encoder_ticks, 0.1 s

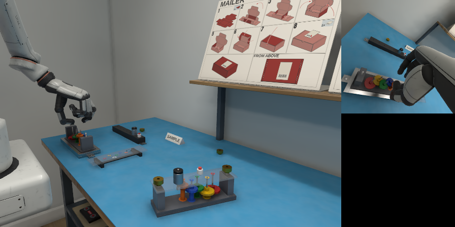R joints -64 16 126 -74 57 110, 394 358 100, 6 -2 -100, 96 -28 7, 11, tips 24 44 155, 25 90 156, 9 62 105, -14 57 94, -30 55 84. Torso joints 528. Base. Camera 93 -605 361, 61 76 -23, 78 -62 -1
1319,2229,3477,1202,2694,3300,11,24,44,155,25,90,156,9,62,105,-14,57,94,-30,55,84,528,0,0,2048

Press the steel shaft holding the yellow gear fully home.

1302,2266,3439,1170,2682,3301,7,24,44,154,25,84,156,8,62,106,-14,56,93,-30,56,84,528,0,0,2048
